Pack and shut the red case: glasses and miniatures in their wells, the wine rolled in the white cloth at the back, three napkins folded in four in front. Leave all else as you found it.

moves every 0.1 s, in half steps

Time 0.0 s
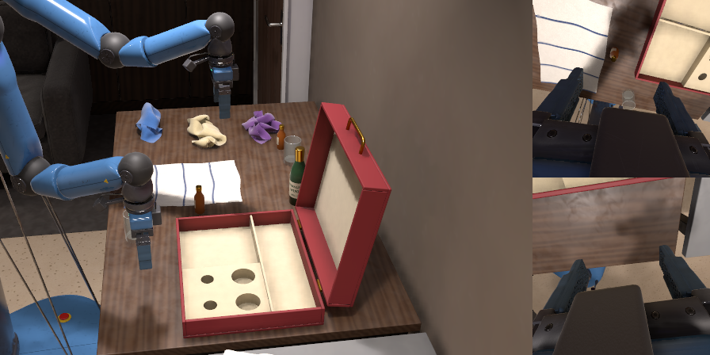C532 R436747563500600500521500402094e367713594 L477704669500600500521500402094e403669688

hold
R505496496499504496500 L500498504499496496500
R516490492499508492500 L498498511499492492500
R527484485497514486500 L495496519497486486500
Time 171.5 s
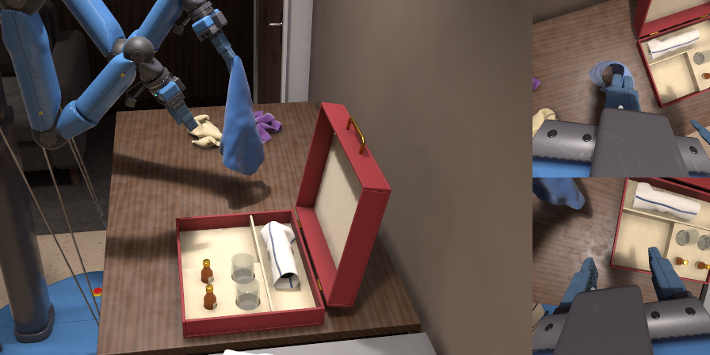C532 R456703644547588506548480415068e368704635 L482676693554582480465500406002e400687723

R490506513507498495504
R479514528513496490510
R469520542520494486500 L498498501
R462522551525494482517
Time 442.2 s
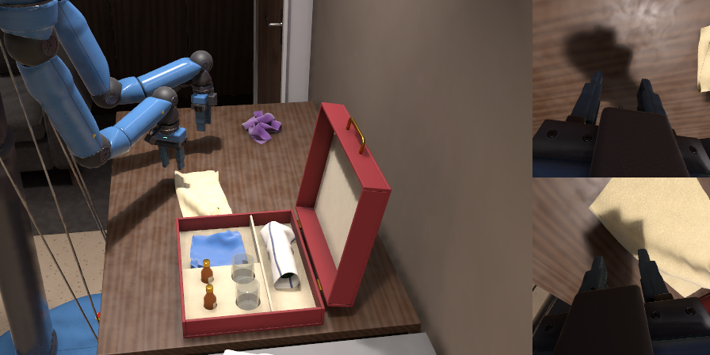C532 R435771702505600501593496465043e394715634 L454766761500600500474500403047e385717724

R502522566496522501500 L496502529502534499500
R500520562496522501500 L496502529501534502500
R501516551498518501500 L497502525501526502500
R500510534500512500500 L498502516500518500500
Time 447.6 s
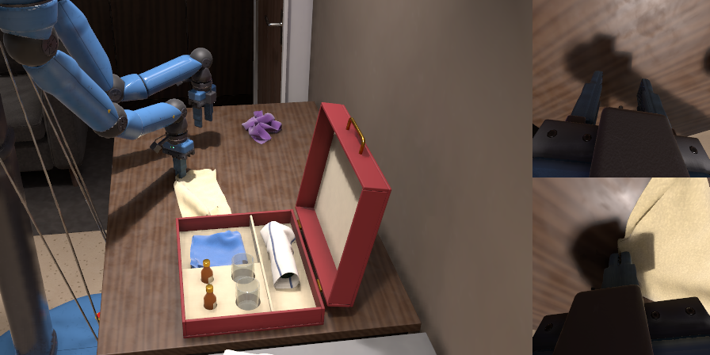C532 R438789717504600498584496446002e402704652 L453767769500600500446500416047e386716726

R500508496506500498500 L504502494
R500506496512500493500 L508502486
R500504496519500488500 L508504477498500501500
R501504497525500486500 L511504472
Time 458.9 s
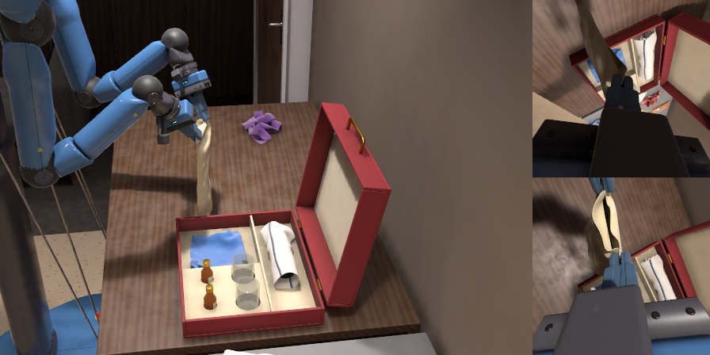C532 R461717654546578544589456485002e370711600 L464717678536586463586454477002e376710708

R505480423492490495500 L492478424489486494500
R504482417492490495500 L492482419489488494500
R504482417491492493500 L492482419492486495500
R504484417491492493500 L492482419492486495500
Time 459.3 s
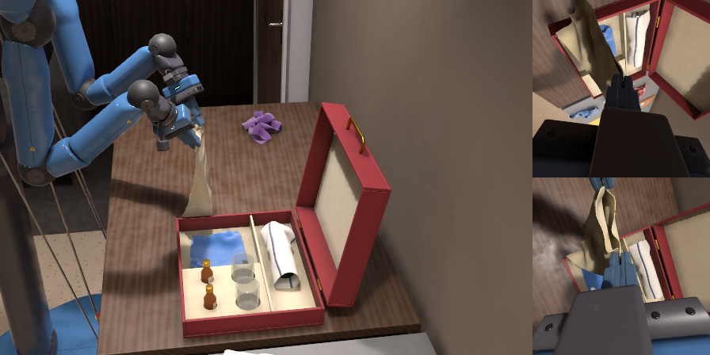C532 R462713636546578542587451495002e368711602 L462713660544581462586449490002e374710705

R504484417491490493500 L493482417491488493500
R504482417491490493500 L492482417491488493500
R504482417491492493500 L492482419492486495500
R504484417491492493500 L494482419492486495500
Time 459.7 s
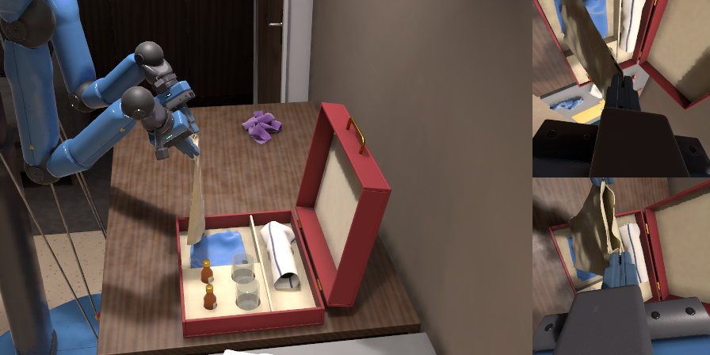C532 R462709618548578541584446505002e372711604 L460709642552576461583445503002e375710700

R506484421491492493500 L493484421492488495500
R503488437493494494500 L492488436492490497500
R502492456494496496500 L496490457495494498500
R500496478 L499496481
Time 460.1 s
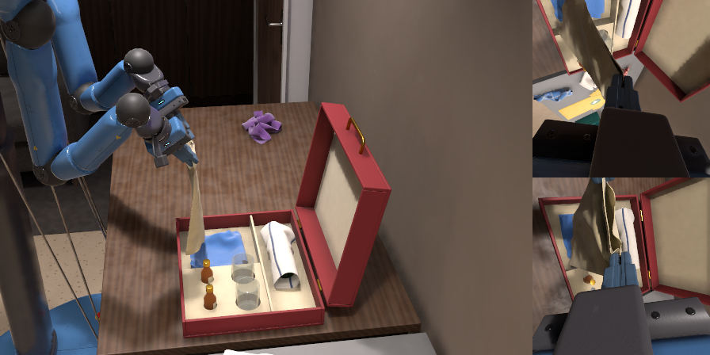C532 R463706603549577540581442512002e377711604 L459706627557573461581443512002e377709695

L501498497499498498500
hold
hold
hold
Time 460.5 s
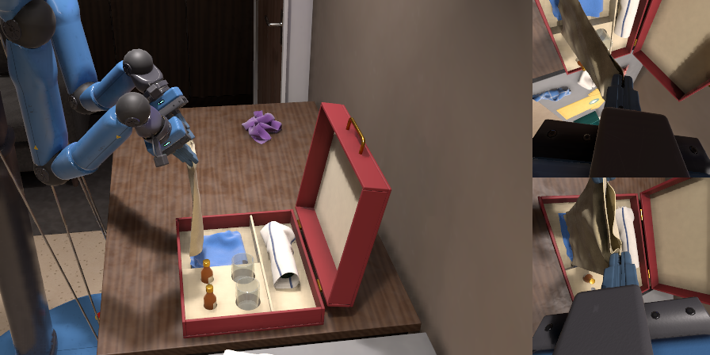C532 R463706603549578539581443512002e378711603 L459706627558572461581442513002e377709695

hold
hold
hold
hold
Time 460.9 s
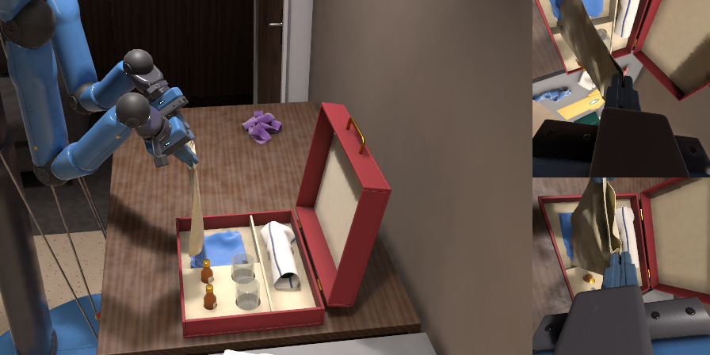C532 R463706603549578540581443512002e378711603 L459706627557572461581442513002e377709695

R500498500
hold
hold
hold
hold
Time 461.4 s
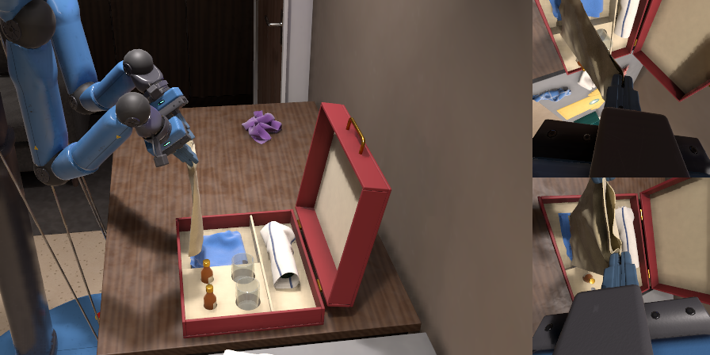C532 R463706603549578540581443512002e378711603 L459706627557572461581442513002e377709695

hold
hold
hold
R499502498 L498500501
R496512500499500503500 L494510500501500502500
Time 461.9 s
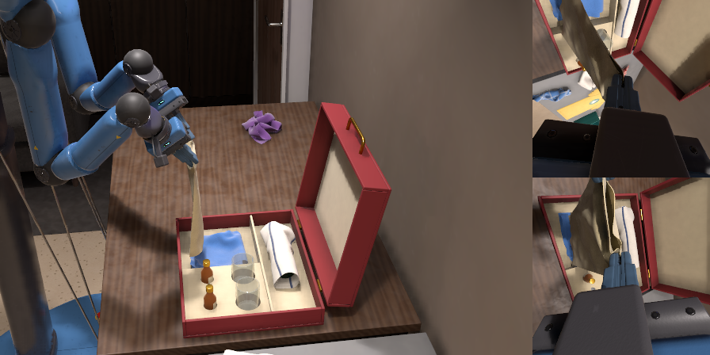C532 R463707603549578539581443512002e378711603 L459706627557572461581443513002e377709695

R489524500498500505500 L490524502500500506500
R486534501498500507500 L486536503499500509500
R487542501497500510500 L486544503497500510500
R494548502498500511500 L494548502497500510500
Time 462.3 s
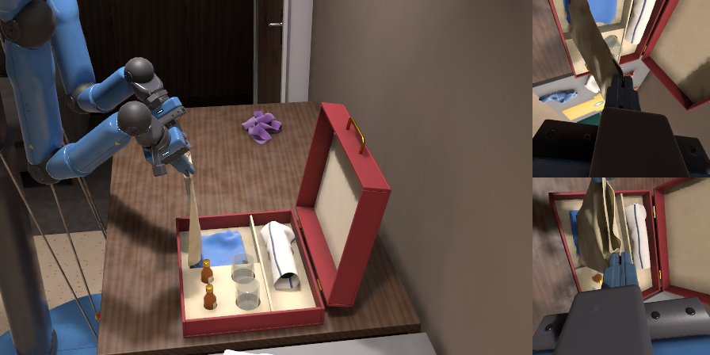C532 R461715603544581539585448513002e374711605 L456715628552575460584448513002e374709697

R505548502498500511500 L505546502500500511500
R520542503497500510500 L519542505499500509500
R531534503498502507500 L530536506499500509500
R538528504498502507500 L538528504498500507500
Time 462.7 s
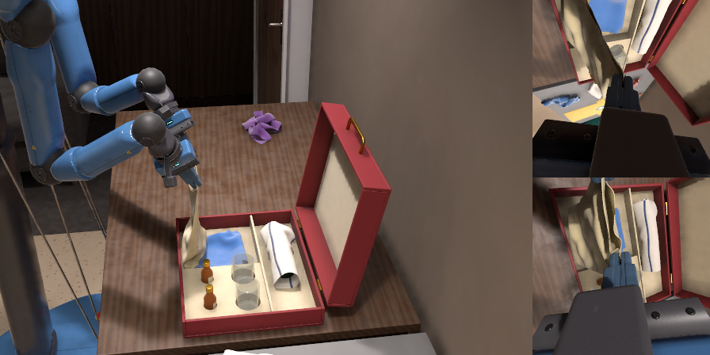C532 R465724604538585538588455513002e375711604 L461723628547579460588454513002e375709698

R541522506498500507500 L543522505498500507500
R543518507498500507500 L543520507498498507500
R543520507498500505500 L544518509498498507500
R543522505498500505500 L542520507500500506500
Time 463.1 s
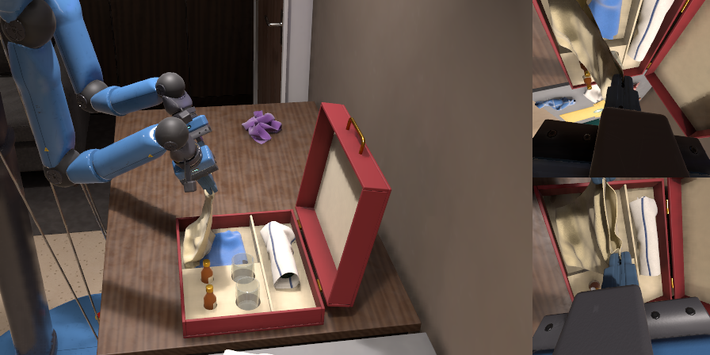C532 R475729605533587537590459514002e384711602 L471728630543581459590459514002e382708695

R543522505498500507500 L541522506500500506500
R543524505498500507500 L541524506498500507500
R540526504498500507500 L542526507498500507500
R541524506498500507500 L543524507498500507500
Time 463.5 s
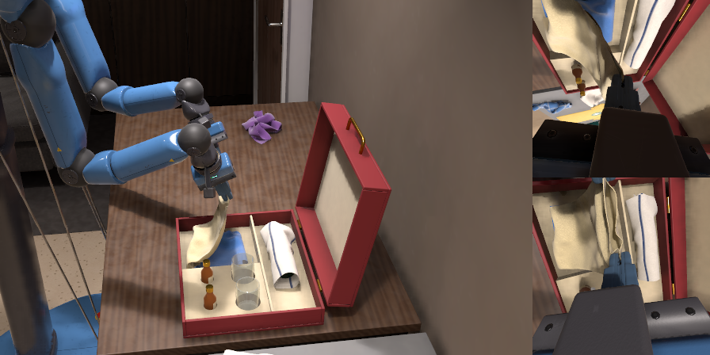C532 R484735607528589536593465515002e393710600 L480734631538582458592464514002e389705693

R541524506498502507500 L541524506499500509500
R540526504498502507500 L541526506499500509500
R540526504498500507500 L539526506498500507500
R540526504498500507500 L539526506498500507500
